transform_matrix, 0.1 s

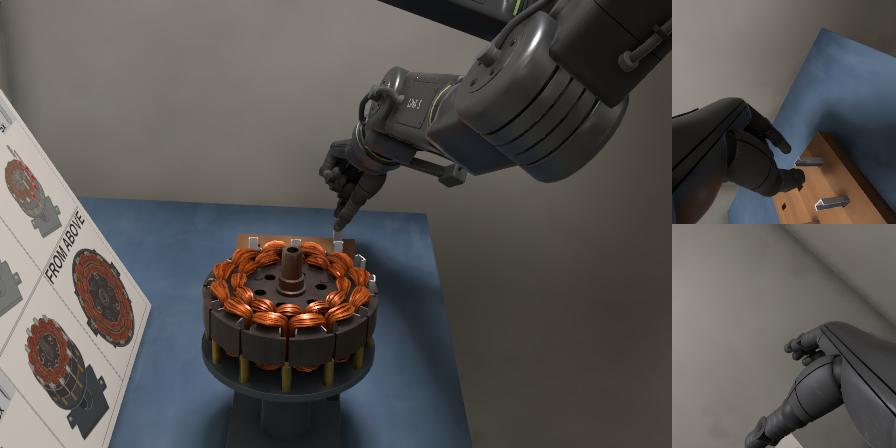R 587 -85 389, 58 81 12, 81 -59 5, 81, tips 13 -10 103, 18 89 104, 3 90 105, -11 90 102, -24 88 86. L 397 -103 63, 40 7 -91, -7 100 4, 10, tips 13 -24 105, 13 -56 106, 6 -36 62, -9 -34 56, -18 -33 50. Base. Camera 363 899 572, 3 -89 -46, -100 -7 6
right matrix: -0.111 0.809 0.577 0.587 -0.068 -0.585 0.808 -0.085 0.991 0.051 0.120 0.389; gripper: 0.081; thumb: 0.013 -0.010 0.103; index: 0.018 0.089 0.104; middle: 0.003 0.090 0.105; ring: -0.011 0.090 0.102; little: -0.024 0.088 0.086
left matrix: -0.914 -0.073 0.400 0.397 -0.051 0.997 0.066 -0.103 -0.403 0.040 -0.914 0.063; gripper: 0.010; thumb: 0.013 -0.024 0.105; index: 0.013 -0.056 0.106; middle: 0.006 -0.036 0.062; ring: -0.009 -0.034 0.056; little: -0.018 -0.033 0.050
base: 0.000 0.000 0.000

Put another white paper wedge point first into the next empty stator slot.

right matrix: -0.110 0.809 0.577 0.587 -0.067 -0.585 0.808 -0.085 0.992 0.051 0.119 0.390
left matrix: -0.917 -0.073 0.392 0.397 -0.052 0.997 0.062 -0.103 -0.395 0.037 -0.918 0.053; gripper: 0.000; thumb: 0.013 -0.030 0.105; index: 0.014 -0.050 0.106; middle: 0.005 -0.036 0.063; ring: -0.009 -0.034 0.055
